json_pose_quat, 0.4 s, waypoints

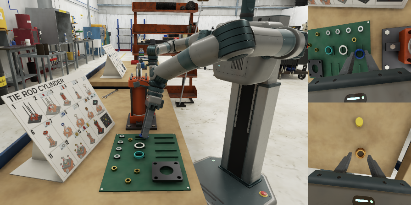R 290 -502 57, 0 0 -100, -50 -87 0, 60. L 640 4 22, 34 9 -94, -39 -90 -22, 39. Base. Camera 1016 678 430, -50 -80 -33, -85 53 1
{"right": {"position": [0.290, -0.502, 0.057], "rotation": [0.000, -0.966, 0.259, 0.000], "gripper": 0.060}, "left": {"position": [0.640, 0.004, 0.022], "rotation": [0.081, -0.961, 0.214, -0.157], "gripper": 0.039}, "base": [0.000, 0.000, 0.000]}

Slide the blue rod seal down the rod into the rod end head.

{"right": {"position": [0.289, -0.502, 0.057], "rotation": [0.001, -0.966, 0.260, 0.001]}, "left": {"position": [0.640, 0.004, 0.082], "rotation": [0.080, -0.960, 0.213, -0.160], "gripper": 0.000}, "base": [0.000, 0.000, -0.001]}
